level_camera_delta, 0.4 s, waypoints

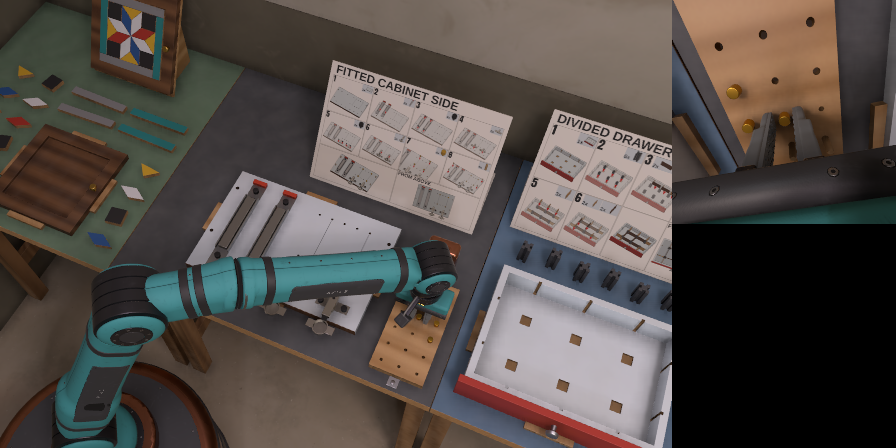R 170 1393 613, 0 100 0, -92 0 40, 20. Camera 1425, -1 85 52, 100 1 0

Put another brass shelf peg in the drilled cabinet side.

R499493501500500500480
